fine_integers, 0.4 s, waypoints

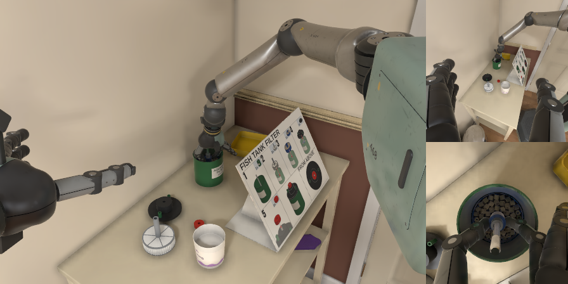R 467 -654 919, 14 -27 -95, -89 -46 0, 20, tips 0 -19 145, 23 96 135, 0 19 146, -23 98 133. L 580 85 1435, -15 -95 -29, -98 18 -7, 126, tips 0 76 145, 23 -74 147, 0 -74 147, -23 -74 147. Base. Camera 364 466 1713, 6 -84 -54, -100 -5 -3
46681,-65448,91930,25301,-15288,3915,2011,0,-1918,14464,2303,9563,13514,0,1863,14603,-2303,9829,13267,57969,8522,143455,12389,-15647,10059,12610,0,7575,14485,2303,-7410,14652,0,-7410,14652,-2303,-7410,14652,0,0,0

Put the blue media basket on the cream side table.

46711,-65427,97413,25295,-15289,3926,511,0,182,13564,2303,8977,13966,0,-1189,13084,-2303,8871,13989,57958,8546,143461,12377,-15647,10076,12610,0,7576,14485,2303,-7410,14652,0,-7410,14652,-2303,-7410,14652,-4,-2,-3
